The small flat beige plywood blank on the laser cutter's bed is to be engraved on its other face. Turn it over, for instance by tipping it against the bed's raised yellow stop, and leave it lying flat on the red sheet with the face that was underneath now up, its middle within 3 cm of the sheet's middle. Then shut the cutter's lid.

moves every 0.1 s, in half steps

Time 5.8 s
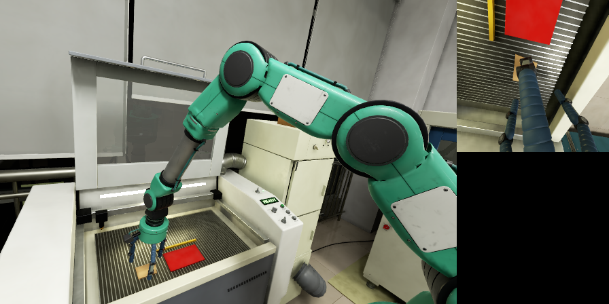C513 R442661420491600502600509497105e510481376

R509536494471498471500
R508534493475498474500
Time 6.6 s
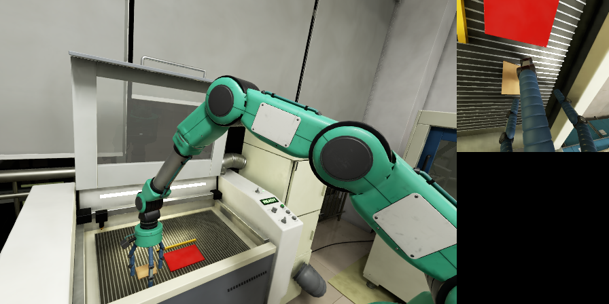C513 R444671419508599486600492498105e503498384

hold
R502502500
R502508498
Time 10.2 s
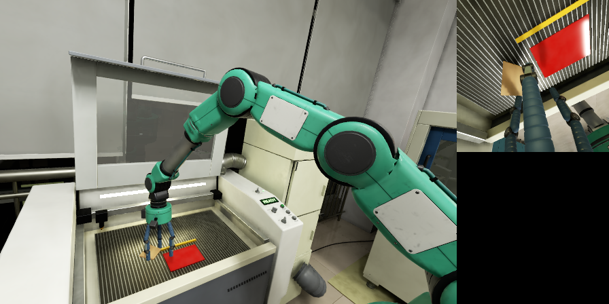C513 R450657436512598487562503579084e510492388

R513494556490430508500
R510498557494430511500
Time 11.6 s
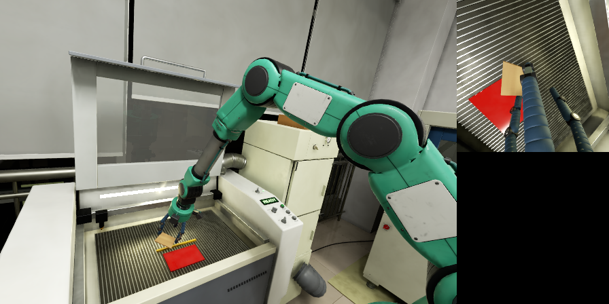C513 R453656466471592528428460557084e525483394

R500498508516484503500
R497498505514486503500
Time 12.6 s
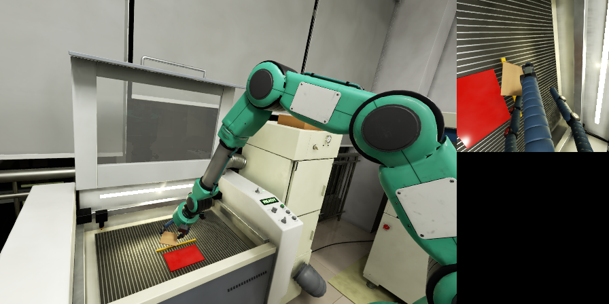C513 R452654470457578545420444520084e528485392

R502498509531484500500
R503498513542488497500
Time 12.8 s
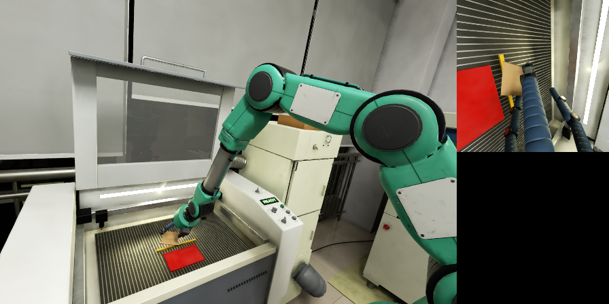C513 R453654472454572551419442508084e528486392

R503498515549492492500
R504498517553490489500
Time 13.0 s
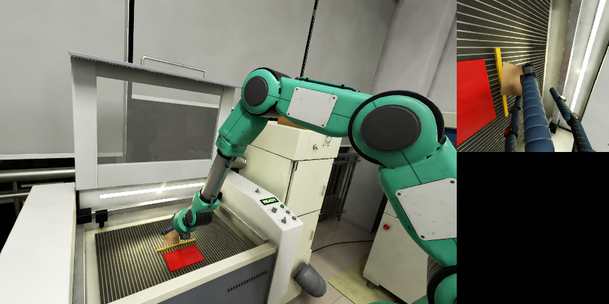C513 R453654473454563562417445495084e525489391

R508500520553488491500
R509504524545490499500
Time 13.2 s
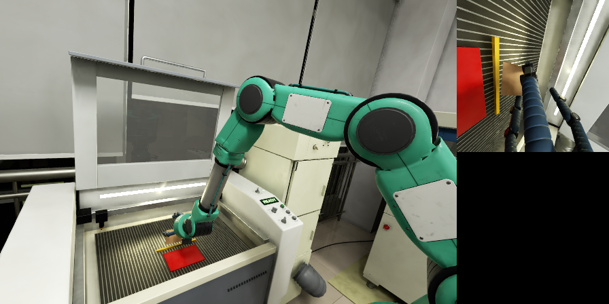C513 R454654476453553571415450481084e522494391

R507508524534494505500
R505506515519496506500
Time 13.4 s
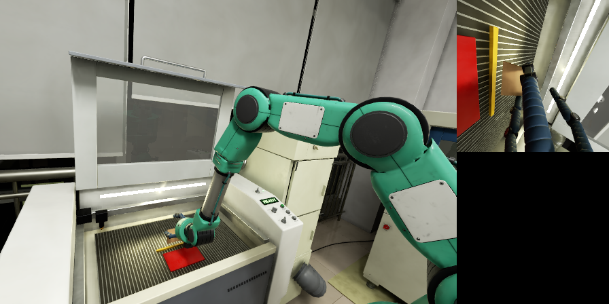C513 R455655478451544575417451474084e521501393

R503504505
hold
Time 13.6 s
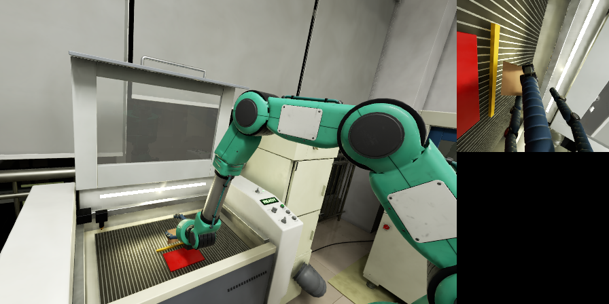C513 R455656478450542575417450473084e521503394

hold
R499510496
R501518488
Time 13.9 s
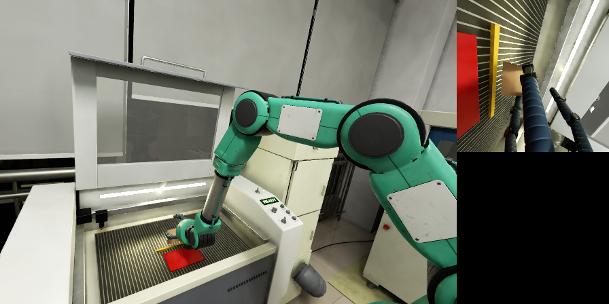C513 R455656478450543575417450473084e521503394

R505516485
R510506484496498499500
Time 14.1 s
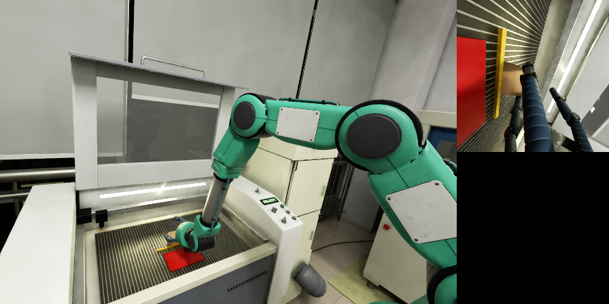C513 R455658477450542575417450473084e520505394

R512498484492496498500
R512496482487496493500
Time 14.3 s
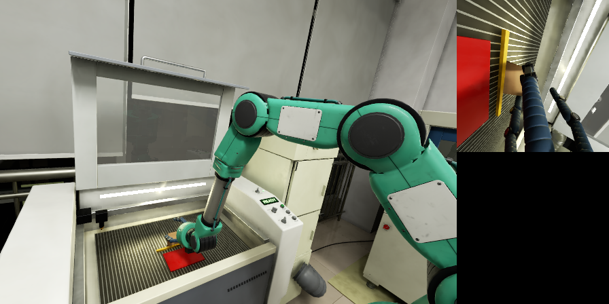C513 R456658475449544574418450473084e521503394

R515496479482494488500
R515498477479492485500
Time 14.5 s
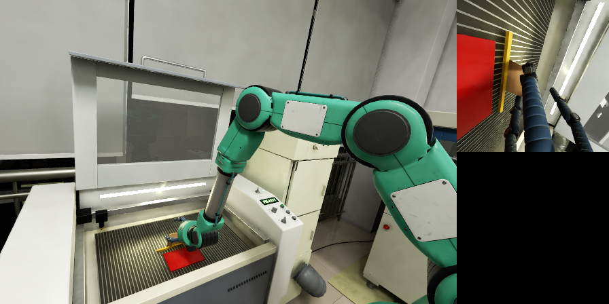C513 R458657473450551570416452475085e523498393

R518502475475492482505
R516506475472492480500
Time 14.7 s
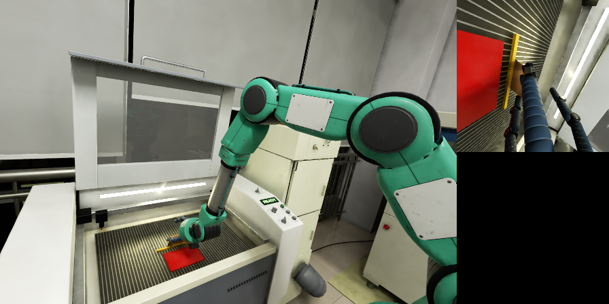C513 R459658470451560564414455476085e526493393

R513512478471492475500
R509518486471492473500
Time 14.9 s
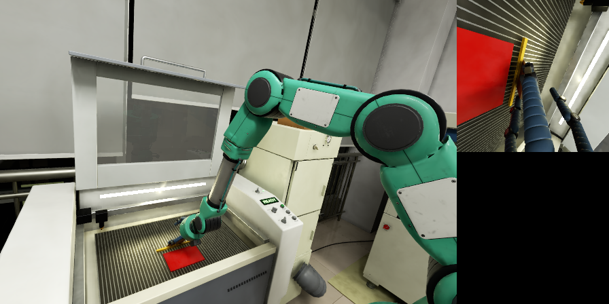C513 R461659468455570556411460478084e527489392

R504522491471494473500
R504524493473496474500
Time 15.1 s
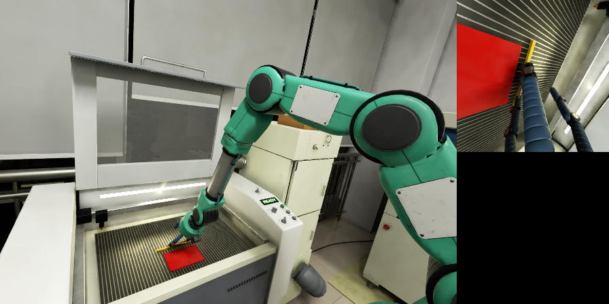C513 R462661467461579547408466480084e528487393

R507522487476498477500
R512518480480498479500
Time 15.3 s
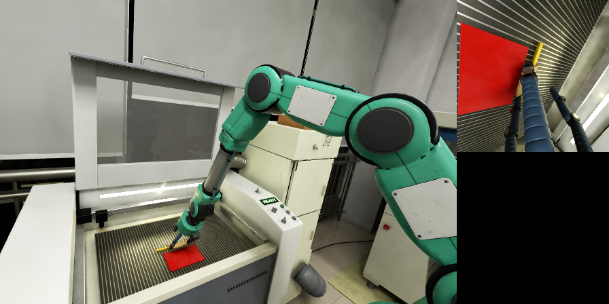C513 R462664466468586539406473482084e527487394

R522506466486498487500
R528496455491498492500
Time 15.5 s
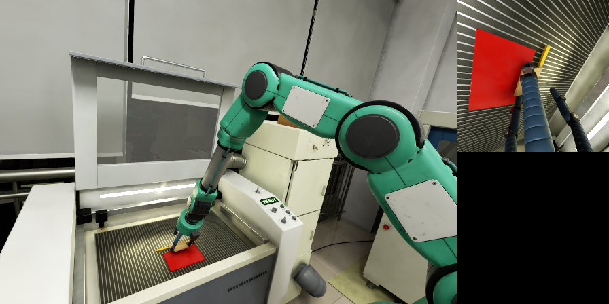C513 R464665462472590534404477482084e525485395

R536492448493500494500
R535498450495500495500
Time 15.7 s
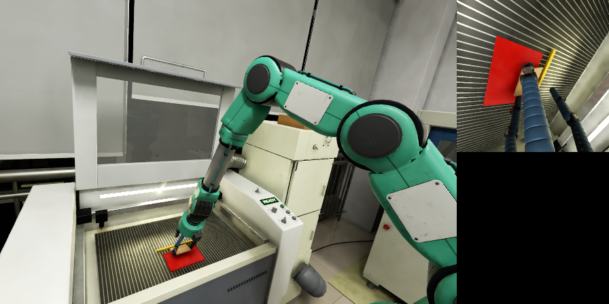C513 R468664457474591532404479483084e526481394

R524510466495500495500
R514514481
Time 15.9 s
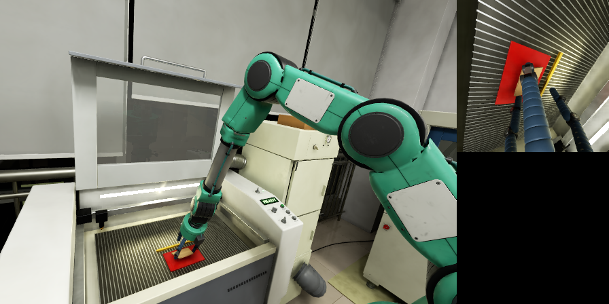C513 R471665452475592531404480483084e525480393

R506522491497500497500
R503520497498500498515
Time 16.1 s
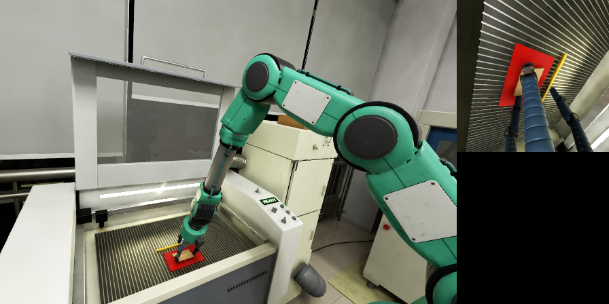C513 R471667452476593530403481483084e525481394

R500512498
hold
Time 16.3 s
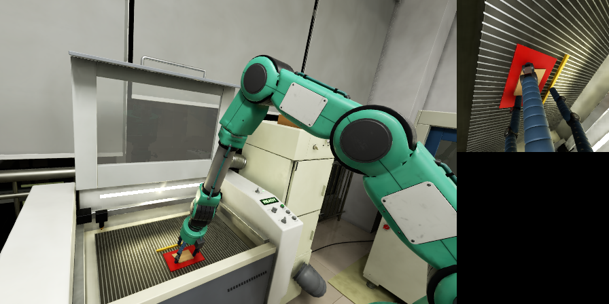C513 R471669451477593529403481483087e523482394

hold
hold
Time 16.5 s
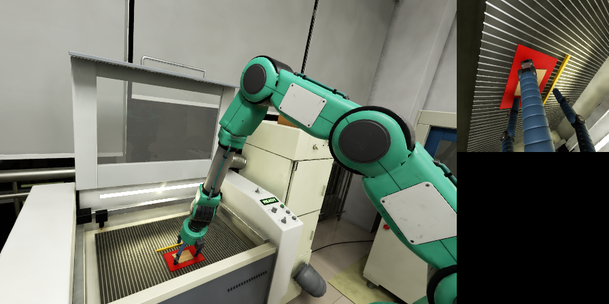C513 R472669451477593529403481483099e523482395

hold
hold
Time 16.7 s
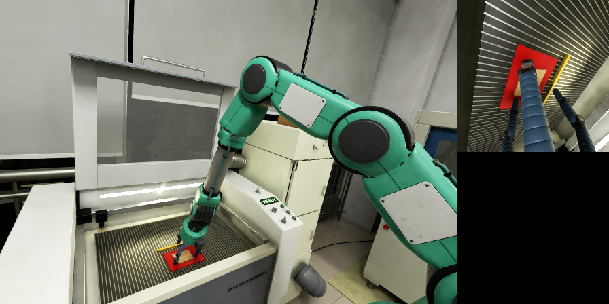C513 R472669451477593529403481483099e523482394

R500482500
R500464498
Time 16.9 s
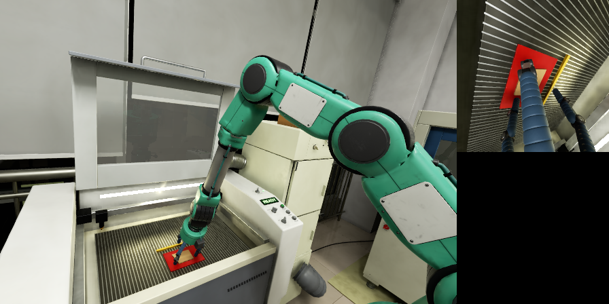C513 R472668451477593529403481483099e524481394

R500442498502500502500
R500422500505504507500
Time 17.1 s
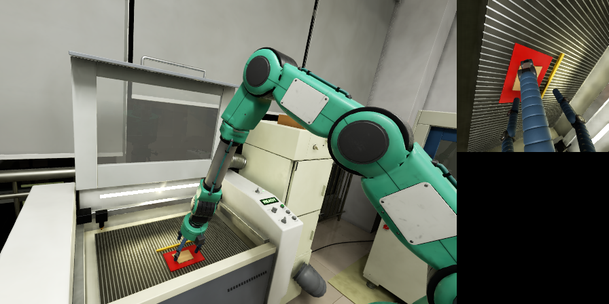C513 R472662451476592530403480483099e525476393

R499408504506508511497
R499414506506512518500
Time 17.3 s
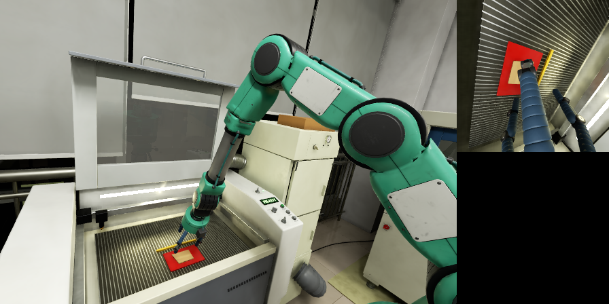C513 R471652451473590533404477485099e529469388

R494428509506516522500
R492428509505518524496
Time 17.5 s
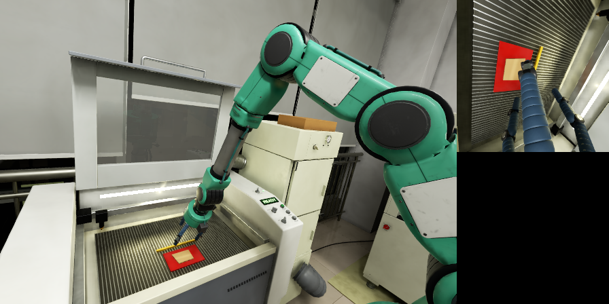C513 R471644452468587537405469490096e534465385

R489410512503522525500
R488396516498526526497
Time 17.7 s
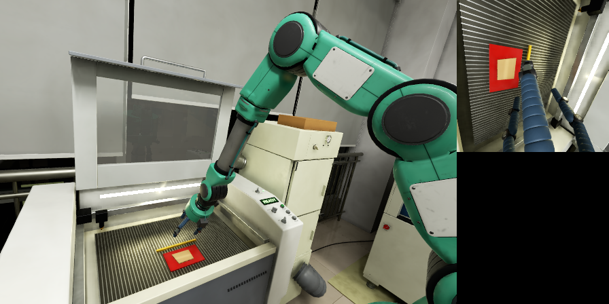C513 R470635453463584540408461497093e538460381

R488386518493528523500
R488386518488528518500
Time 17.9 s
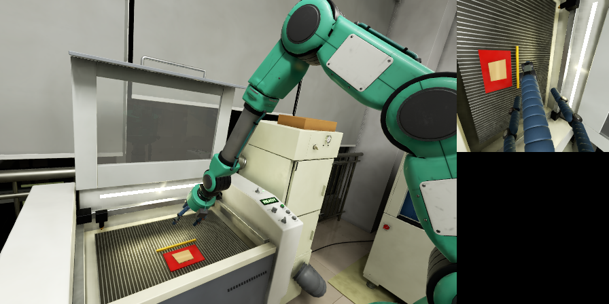C513 R468623455460581543412452507090e543453377

R488388518486528516500
R490390516486528516495
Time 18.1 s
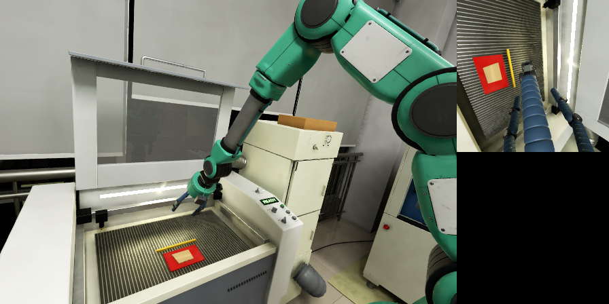C513 R467611457459581543417448519090e548447372

R488388516485528515500
R488388518485528515500
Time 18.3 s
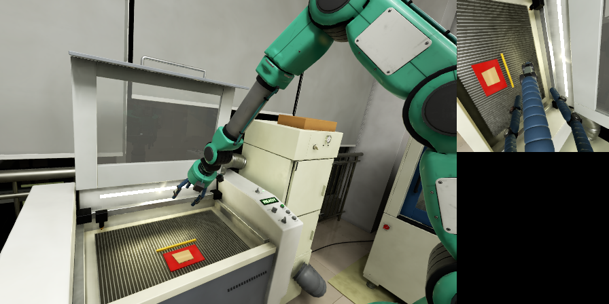C513 R466599459459581543423445531085e553441367

R490388516485528515497
R488388516486528516495
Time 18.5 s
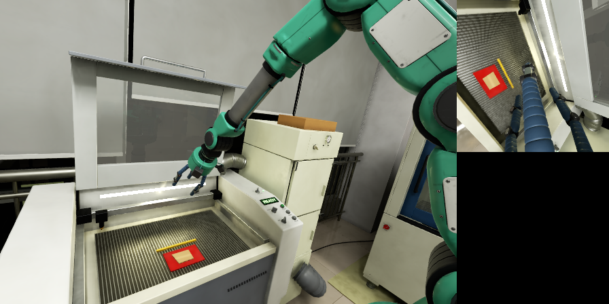C513 R465587461459581543430442542082e557437363

R488390516487528514500
R488390516487528514497
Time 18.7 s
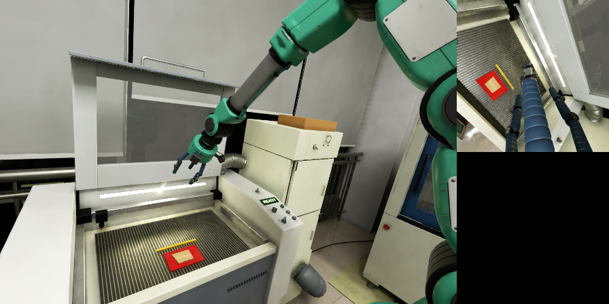C513 R464575462459581543438441552080e561433359

R488386518485528515500
R488390516485528515497
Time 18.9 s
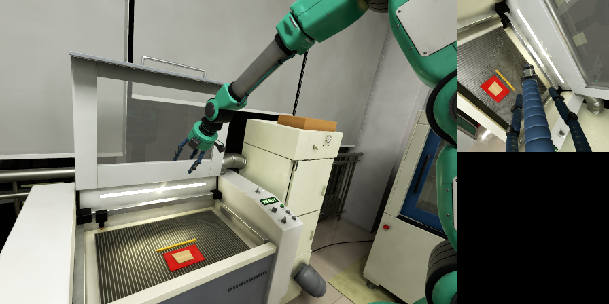C513 R463563464460581543447441561077e564430356

R488388518487528514500
R489390514485528513500
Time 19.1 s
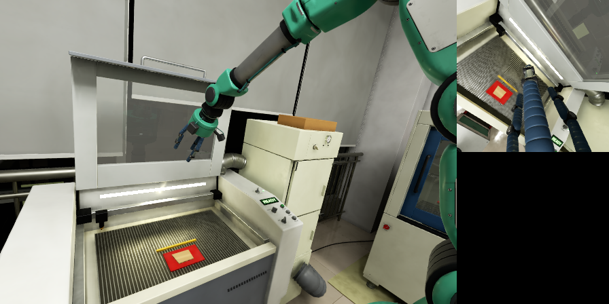C513 R461551466460581543457442569074e567428353

R488388516485528515500
R488390516486528516495
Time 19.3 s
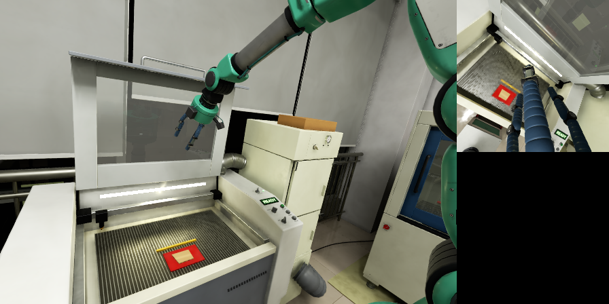C513 R460536468460581543471445578071e570426350

R488388518487530514500
R488386516487530514500
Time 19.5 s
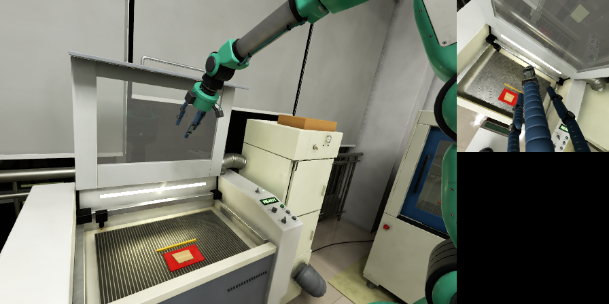C513 R459527469461581543480447582069e570425349

R488386518488530516500
R490390516488528516495
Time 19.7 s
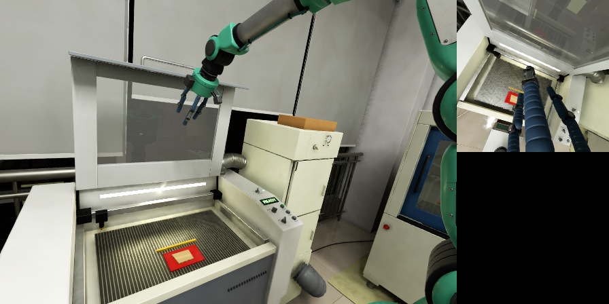C513 R458515471461581544493450586069e571424348

R490390516491528514500
R490390518493530515497
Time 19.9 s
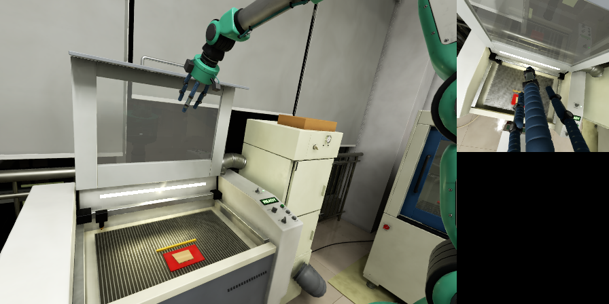C513 R457503473461581545505453588064e572424347

R488388518492530517500
R488388518492532517497
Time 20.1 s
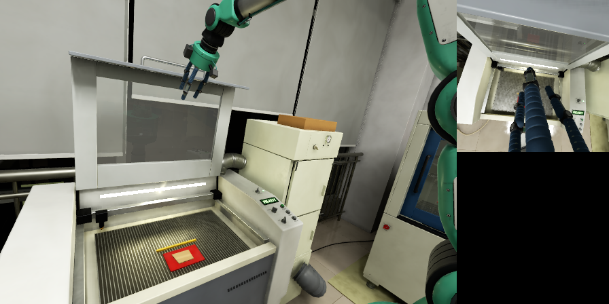C513 R456491475462580546518457589061e571424347

R485388521492532517500
R480394528492532517500
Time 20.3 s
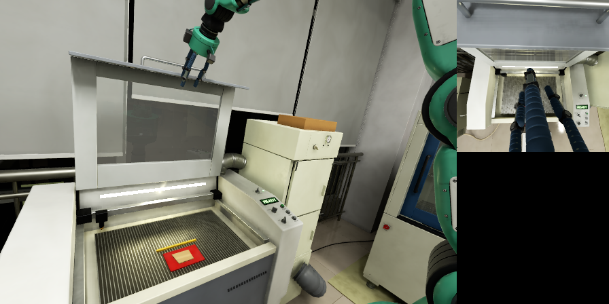C513 R454479477462579549531461587058e570424348

R472402543495530515500
R463414558497526514500
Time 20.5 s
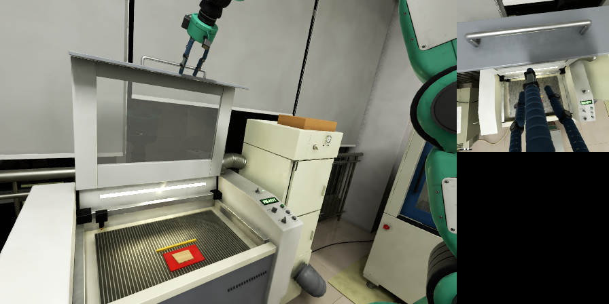C513 R451468481464578551543466584058e566426352

R454432570502516511500
R452450574507506508497
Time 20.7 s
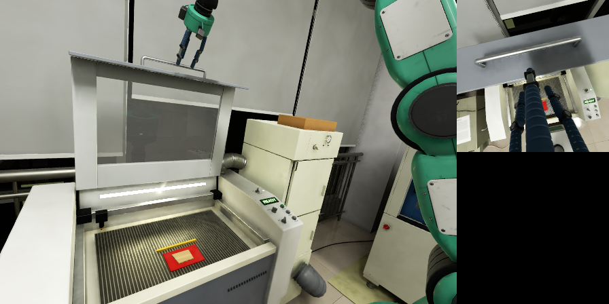C513 R447460488464577553550468581058e560431359

R457470567507500506500
R467484548
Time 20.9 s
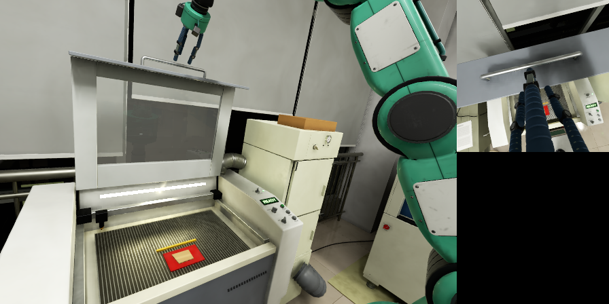C513 R442457495464576554551467580058e554436366

R482492525505500503500
R494496509503500503497
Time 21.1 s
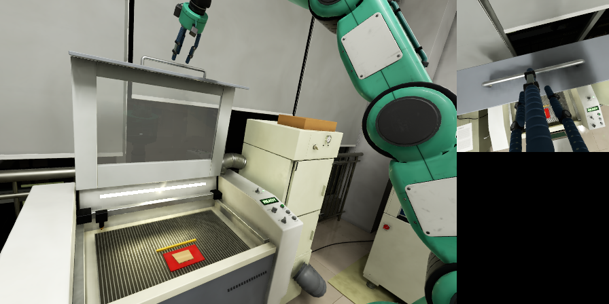C513 R440456498463575555551467579055e551439369

R500498498
hold
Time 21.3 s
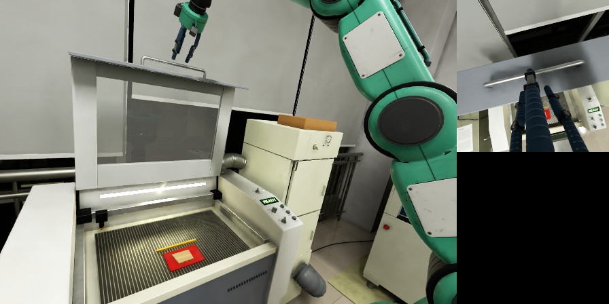C513 R440455498462574556551467579055e551438369

hold
hold
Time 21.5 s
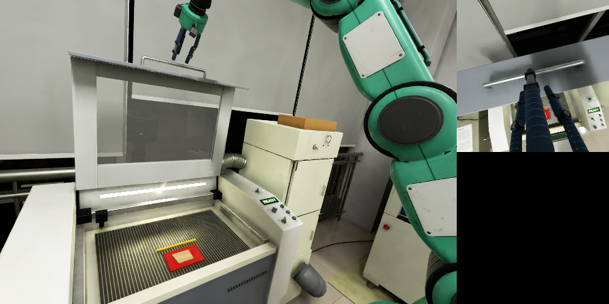C513 R440456498462574555551467579055e551438368

hold
hold
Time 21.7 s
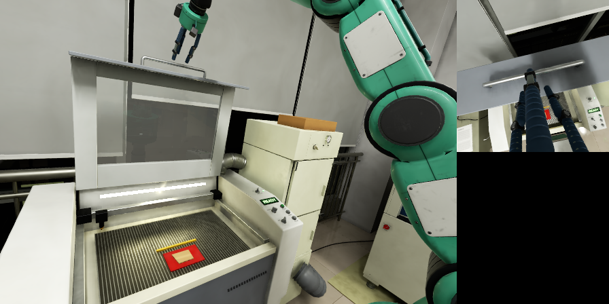C513 R440456498462574556551467579055e552438368

R494512511
R488526520
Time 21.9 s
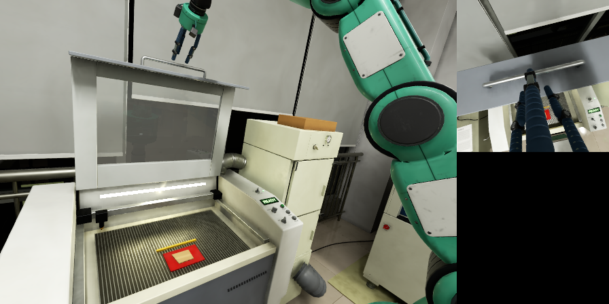C513 R439456499462574556551467579055e551439369

R482538527
R482534525
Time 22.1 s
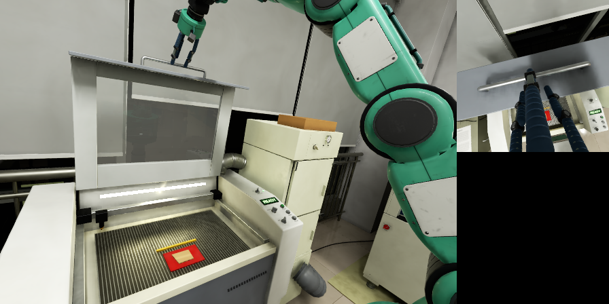C513 R437461502462574555551467579055e549441371

R486526519
R488526518
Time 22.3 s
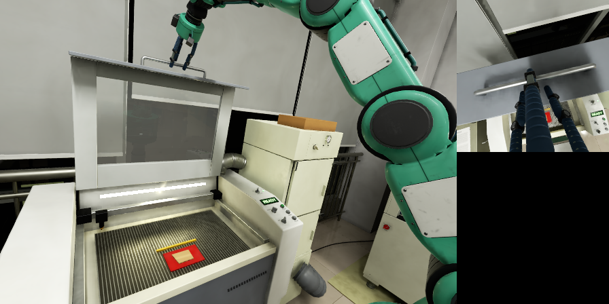C513 R436464504462574555551467579055e548443373

R491516512
hold
